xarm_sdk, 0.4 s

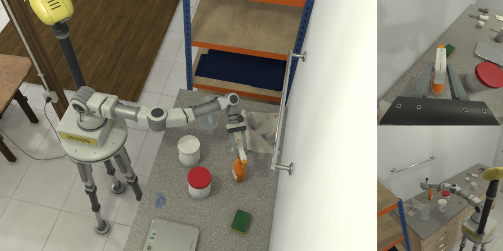R 754 -29 204, 36 -74 -56, -90 -44 0, 34. Camera 799 -989 1739, -17 56 -81, 97 25 -3
arm.set_servo_cartesian([753.8, -28.9, 203.7, -179.7, -55.8, -64.3])
arm.set_gripper_position(359)

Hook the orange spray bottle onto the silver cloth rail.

arm.set_servo_cartesian([754.0, -29.0, 204.1, -179.6, -55.8, -64.3])
arm.set_gripper_position(10)
